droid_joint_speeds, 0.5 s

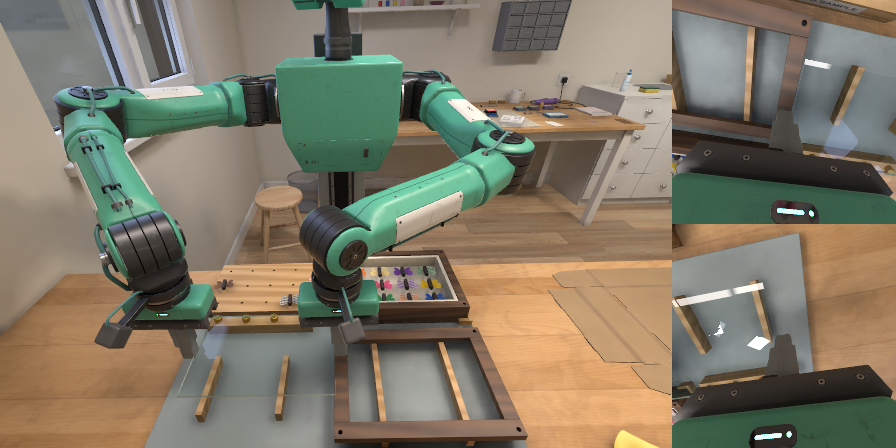R joints 99 36 -112 79 100 -75 40, 695 -255 88, 1 -1 -100, 0 -100 1, 0. L joints 84 8 -87 64 -97 90 -123, 695 -10 90, 0 1 -100, 1 -100 -1, 0. Torso joints 585. Base. Camera 1024 -4 528, -85 -2 -53, 0 100 -3

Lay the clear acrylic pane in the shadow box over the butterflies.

[0.06, -0.09, 0.00, 0.49, -0.08, 0.05, 0.57, 1.00, -0.03, 0.56, 0.00, 0.82, 0.01, 0.03, 0.25, 1.00, -0.005, 0.000, 0.000, 0.000]
